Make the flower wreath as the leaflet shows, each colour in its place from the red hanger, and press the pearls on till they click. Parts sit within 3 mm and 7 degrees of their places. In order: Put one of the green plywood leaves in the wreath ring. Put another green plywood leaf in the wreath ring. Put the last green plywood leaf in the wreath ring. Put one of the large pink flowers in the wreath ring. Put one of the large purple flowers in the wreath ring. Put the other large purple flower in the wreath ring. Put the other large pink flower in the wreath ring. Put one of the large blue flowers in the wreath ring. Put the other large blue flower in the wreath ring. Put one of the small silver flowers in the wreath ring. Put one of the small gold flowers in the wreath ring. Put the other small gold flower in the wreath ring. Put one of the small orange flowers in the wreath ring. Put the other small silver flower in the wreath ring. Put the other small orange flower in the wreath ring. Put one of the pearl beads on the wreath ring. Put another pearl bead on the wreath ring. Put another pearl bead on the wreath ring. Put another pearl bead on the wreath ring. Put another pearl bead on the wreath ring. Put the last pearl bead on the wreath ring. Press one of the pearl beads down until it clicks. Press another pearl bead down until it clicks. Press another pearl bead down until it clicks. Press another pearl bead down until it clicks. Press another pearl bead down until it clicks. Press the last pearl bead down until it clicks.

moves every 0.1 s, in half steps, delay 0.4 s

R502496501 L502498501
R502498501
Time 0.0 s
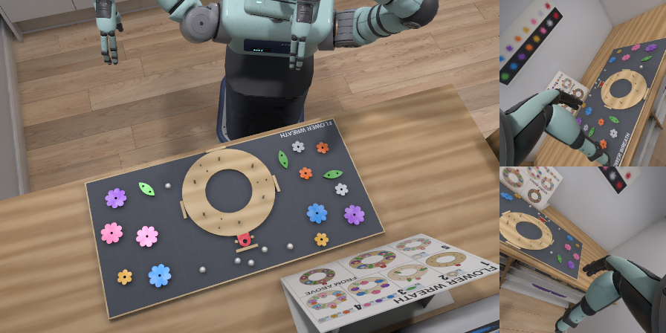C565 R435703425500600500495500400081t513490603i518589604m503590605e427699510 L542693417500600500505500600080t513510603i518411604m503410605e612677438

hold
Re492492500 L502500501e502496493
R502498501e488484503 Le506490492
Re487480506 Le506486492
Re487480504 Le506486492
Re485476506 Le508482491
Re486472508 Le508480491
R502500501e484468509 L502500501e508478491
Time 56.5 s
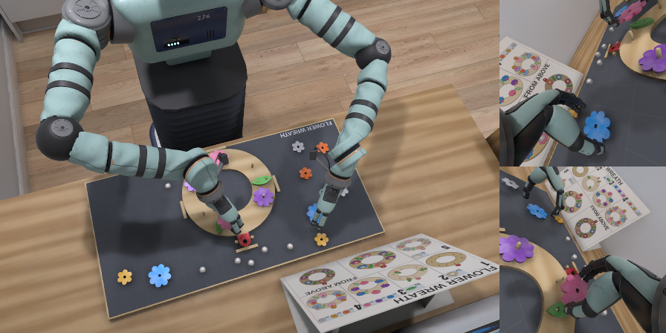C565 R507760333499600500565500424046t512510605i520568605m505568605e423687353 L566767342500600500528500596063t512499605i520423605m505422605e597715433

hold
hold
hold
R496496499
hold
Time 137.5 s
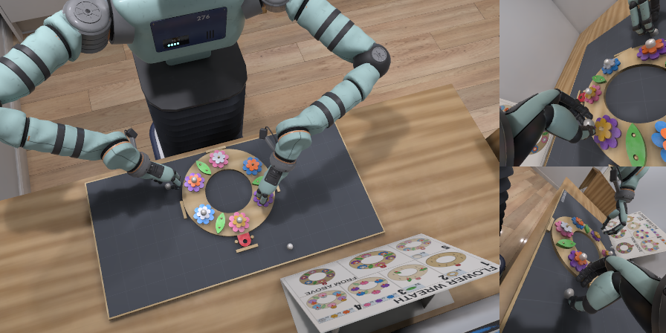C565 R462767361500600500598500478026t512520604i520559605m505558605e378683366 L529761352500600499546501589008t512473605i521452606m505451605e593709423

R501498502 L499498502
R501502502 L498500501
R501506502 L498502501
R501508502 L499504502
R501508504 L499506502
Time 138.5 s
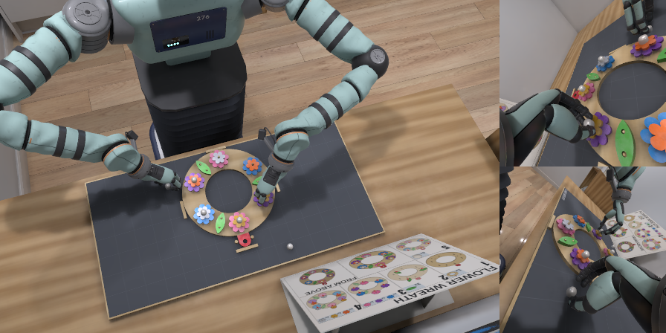C565 R462770361500600500598500478026t512520604i520559605m505558605e378685366 L528764353500600500546500589008t512473605i521452606m505451605e593711424

R501504502
hold
hold
Rt501503500i500497500m500497500 Lt501494498i499504498m500502499
Rt501505500i500495500m500495500 Lt500498500i499501500m500501500
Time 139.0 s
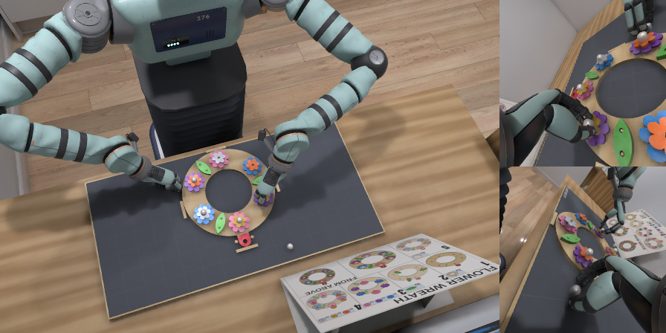C565 R462772361500600500598500478026t512520604i520559605m505558605e378687366 L528766353500600500546500589008t512473605i521453606m505451605e593712424

Rt500505500i500495500m500495500 Lt500501500i500499500m500499500
Rt500504500i500494500m500495500 Lt500501500i500499500m500499500
R501498502t500504500i500494500m500495500 Lt500502500i500498500m500498500
Rt500504500i500494500m500495500 Lt500502500i500497500m500497500
Rt500502500m500495500 Lt500505500i500493500m500494500
Rt500501500i500498500m500499500 Lt501505500i500491500m500492500
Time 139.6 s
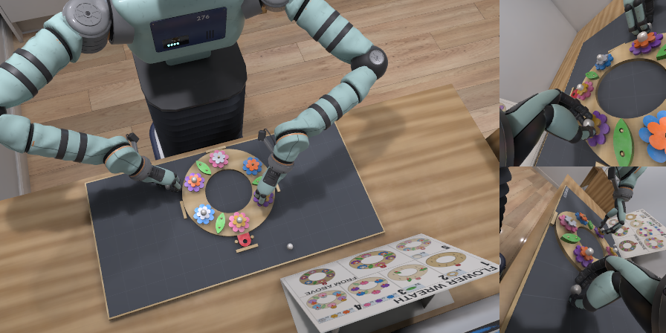C565 R462772361500600500598500478018t513524604i520555605m505554605e378687366 L528766353500600500546500589010t512474605i521452606m505451605e593712424

Rt500506499i499496499m500498499 Lm500494500
Rt501509497i499496498m500498498 Lt500501500
Li499499499
Rt501509497i499494498m499496498
R499496502t501508498 L501494502
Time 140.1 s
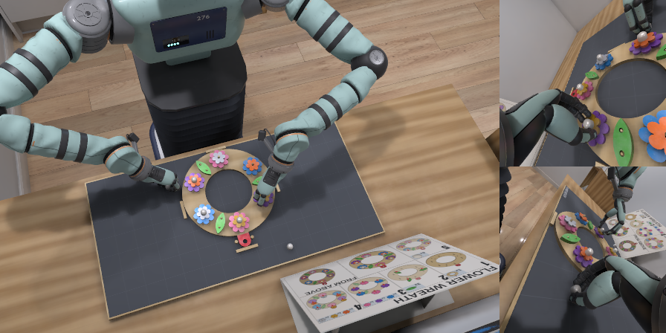C565 R462772361500600500598500478011t513526605i520550606m506549606e378687366 L528766353500600500546500589022t512479605i521445606m505444605e593712424

R501480502 L501480502
R504460505m500496499 L501466498
R516440512 L514462475
R533432522e521456492 L529468450
R555450534500498500500 L539480431
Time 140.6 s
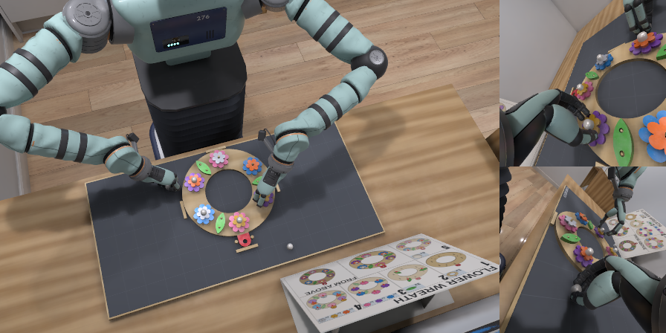C565 R462772361500600500598500478009t513528604i520550606m505549605e378687366 L528766353500600500546500589026t512480605i520441605m505441605e593712424

R576474547 L542490421
R585488551 L545496418
R588494552 L543500419
R586498554 L539512426
R581504552e599530474 L536528436
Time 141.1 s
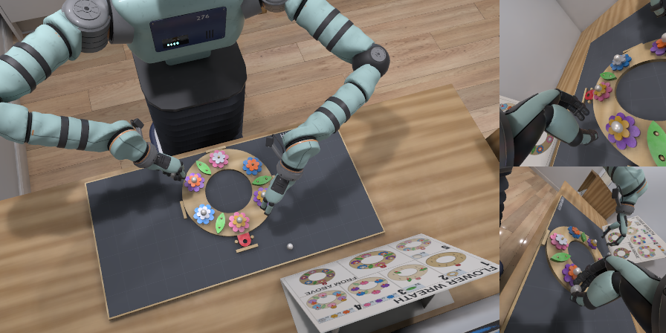C565 R467760364500600500598500478009t512527605i520549606m505548605e382679364 L532758345500600500546500589026t512480605i520441605m505441605e591707420

R559516539e577530484 L524538460
R531524522 L508538485
R511516509 L501524498
R501504504
hold
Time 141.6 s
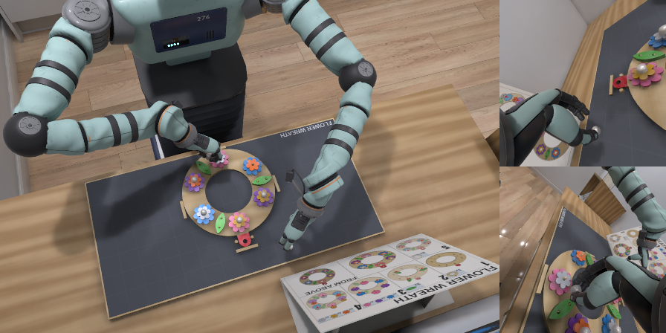C565 R493759379499600500598501479009t512527605i520549606m505548605e408687354 L545761321500600501546500589026t512480605i520441605m505441605e581709410

hold
L499498502
L499502502
R498502501 L497504503
R498504501 L497506503
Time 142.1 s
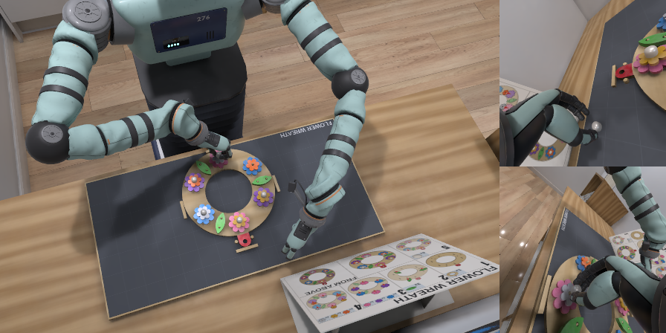C565 R497762381500600500598500479009t512527605i520549606m505548605e413692353 L546767319500600500546500589026t512480605i520441605m505441605e579713409

R499504502 L499506502
R499504502 L499506502
R499506502 L499506502
R499506502 L501506502
R501504502 L501506502
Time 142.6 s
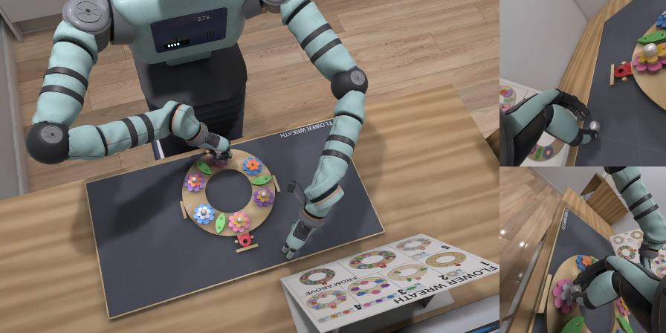C565 R497763381500600500598500479009t512527605i520549606m505548605e413692353 L546769319500600500546500589026t512480605i520441605m505441605e578713409

L499506502
L497506503
R498498501
L499498502
R499498502
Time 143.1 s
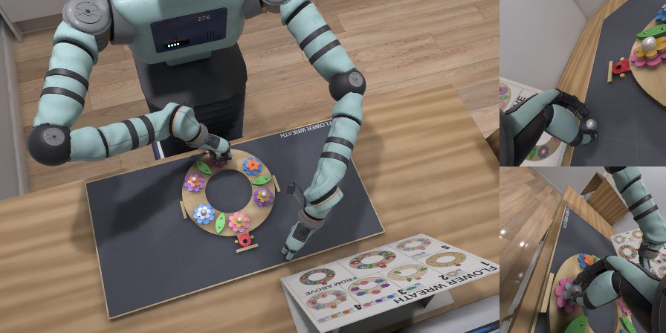C565 R497765381500600500598500479009t512527605i520549606m505548605e413694353 L546771319500600500546500589026t512480605i520441605m505441605e578715409

Lt501500499
hold
hold
Rt501504499i499497499m500498499 Lt500496500i500504500m500505500
Rt500501500i500499500m500499500
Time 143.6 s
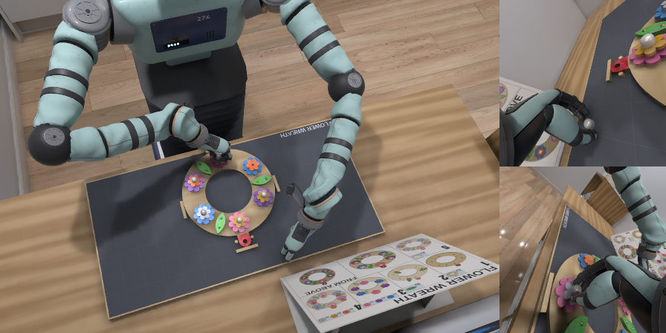C565 R497765381500600500598500479009t512527605i520549606m505548605e413694353 L546773319500600500546500589026t512480605i520441605m505441605e577716408

Rt500499500i500501500m500501500 Lm500505500
Rt500499500i500502500m500502500 Lt500496500i500504500m500505500
Rt500498500i500503500m500503500 Lm500505500
Rt500497500i500503500m500503500 Lt500496500i500504500m500505500
Rt500495500i500506500m500507500 Lt500496500i500504500m500505500
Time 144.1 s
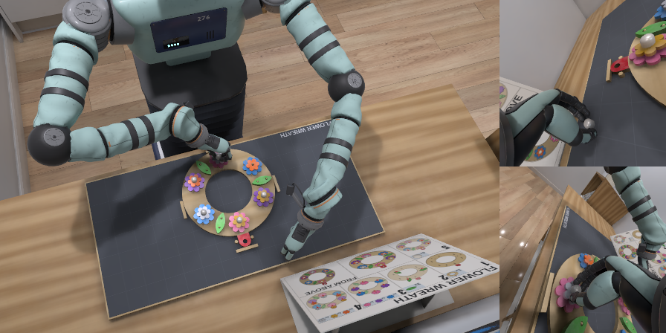C565 R497765381500600500598500479010t512526605i521550606m505548606e413694353 L546773319500600500546500589019t513477604i520445605m505445605e577716408

Rt500498500 L499498502t500496500i500504500m500506500
Rm500504500 Lt500501500i500504500m500500499
Ri500501500 Lt500496499i500501500m500502499
Lt500491498i499501499m500504498
Lt501491498
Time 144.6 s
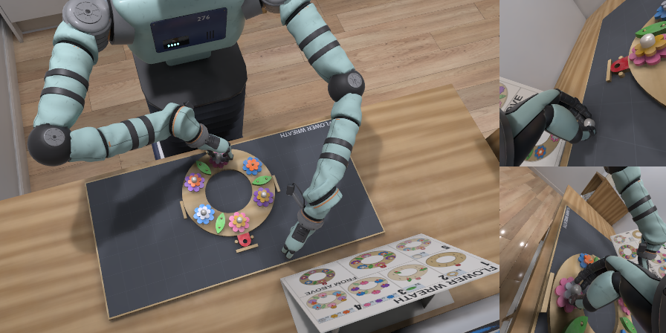C565 R497766381500600500598500479018t512523605i521554606m505553605e413695353 L546773319500600500546500589011t513474605i520449605m505451606e577716408

R498488501 L499488502i499503499
R498470501 L499472502
R485460485 L494450510m499504498
R463464458 L489430526
R447476438 L479436550
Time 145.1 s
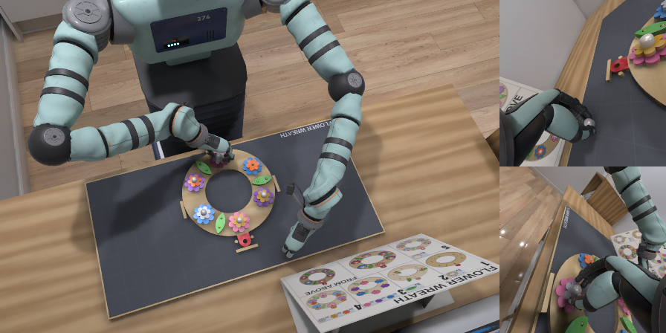C565 R497765381500600500598500479022t512522605i521557606m505557605e413695353 L546772319500600500546500589009t513473605i520450605m506452606e577716409

R437488426 L467458574e543470534
R432494422 L461480588
R431498420 L460492593
R433498419 L460498593
R433498419e476452519 L460500594
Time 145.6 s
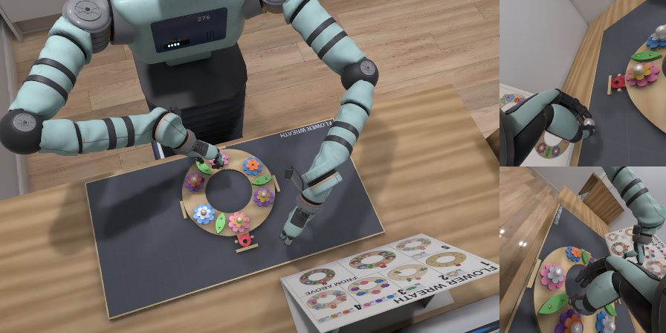C565 R488758371500600500598500479022t512522605i521557606m505557605e403685355 L543759327500600499546500589009t513473605i520450605m505452605e584709412

R434498421 L458498595
R435496419 L458498595
R442494427 L458498595t499493498m500503499
R454498449 L458502595
R470498469 L464510579
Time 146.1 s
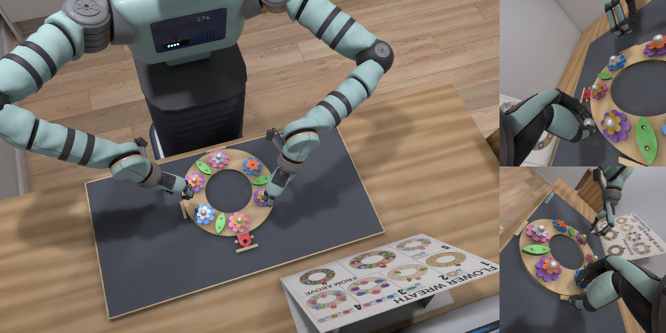C565 R470758348501600501598500479022t512522605i521557606m505557605e388674362 L532758352500600499546501589009t513473605i520450605m505452605e594706423

L477524550
R500498500 L491524526
L499512511
L499502504
hold
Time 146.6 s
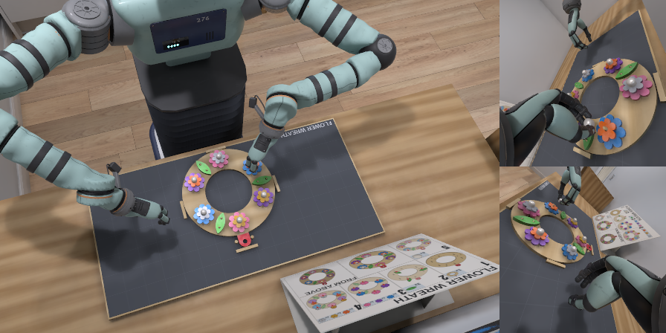C565 R458758333500600500598500479022t512522605i521557606m505557605e380676366 L522759373500600499546501589009t512473605i520450605m505452606e598709430

hold
Rt500507500i499493500m500495500
L501500502
Rt500507500i500492500m500494500 L501504502
Rt500506499i500492499m500494499 L501504502
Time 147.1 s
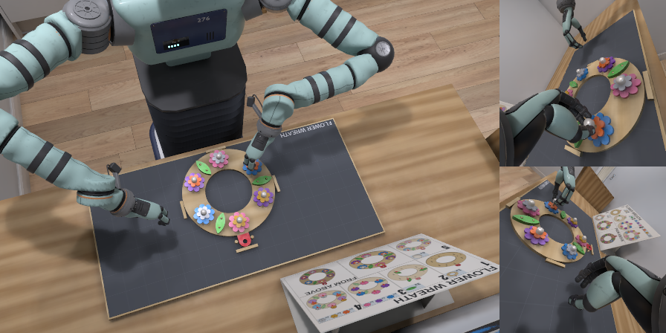C565 R457758333500600500598500479022t512522605i521557606m505557605e380676366 L521762376500600500546500589009t512473605i520450605m505452606e598712431

Rt500506499i500492499m500494499 L501504502
Rt500505500i500494500m500495500 L499506502
Rt500504500i500496500m500496500 L499506502
Rt500504500m500496500 L501504502
Rt500503499i499497499m500499499 L501502502
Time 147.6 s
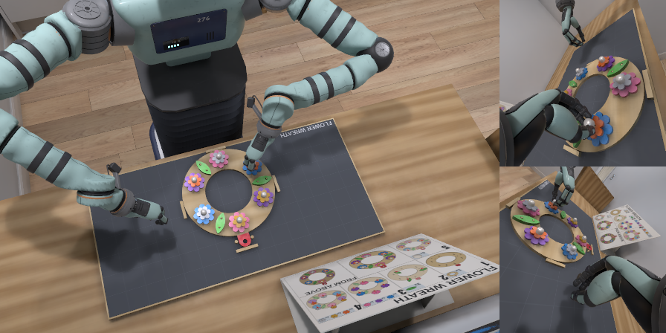C565 R458758333500600500598500479004t512531605i520547606m505549605e380676366 L521764376500600500546500589009t512473605i520450605m505452606e598712431

Rt501507497i499496498m500497498
Rt501505498i499497499m500498499 L499498502
Rt501504499
Ri499498499
R510496506 Lt500496499i500502499m500502499
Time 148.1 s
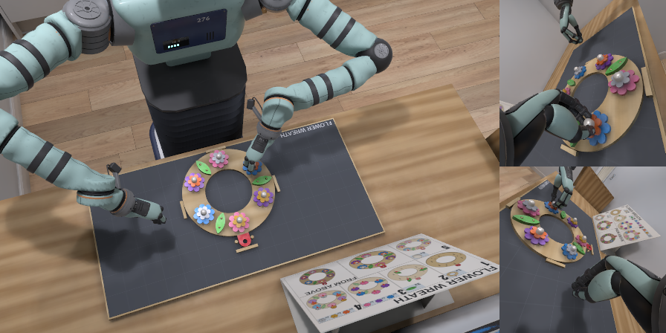C565 R458758333500600500598500479000t512535604i520542605m505544605e380676366 L521765376500600500546500589009t512473605i520450605m505452606e597713431

R527496509500502500500 L501496502t501500500i500499500m500501500
R554498514500504500500 Lt500501500m500499500
R578498519498506501500 Lt500502500i500498500m500498500
R594498523498508501500 Lt500502500i500498500m500497500
R603498527500508500500e593490469 Lt500503500i500497500m500497500e498500501
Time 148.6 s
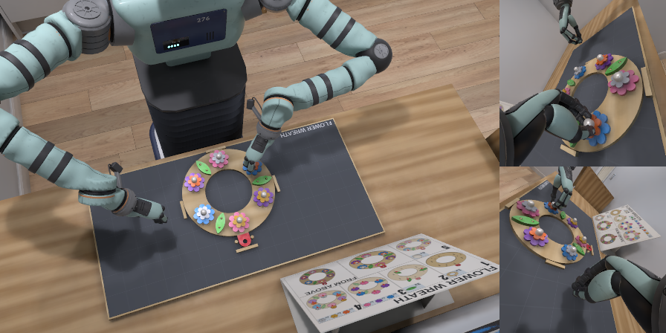C565 R459758333500600500598500478000t512536604i520542605m505543605e381675366 L521766376500600500546500589009t512473605i520450605m505452606e597714431

R590504524500508500500 Lt500507500i500492500m500490500
R559516517499506498500 L497496503t500512500i500487500m500486500
R529524508499504498500 L497488503t500509500
R509528504 L498470501
R501520502 L506452500
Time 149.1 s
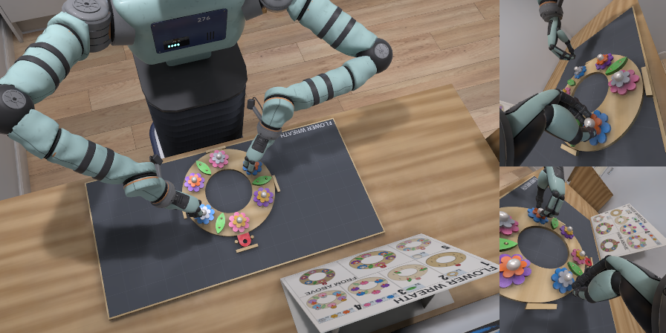C565 R483758338499600500596501473000t512536604i520542605m505543605e401670358 L521765376500600500546500589017t512477605i520447605m505448606e597713432

R496514501t501507498i499496499m500498499 L519436501m500499499
Rt502512496i498494498m499495498 L543438496
Rt502515493i497491496m499493496 L569458493
L587478492
Rm500494497 L595492492
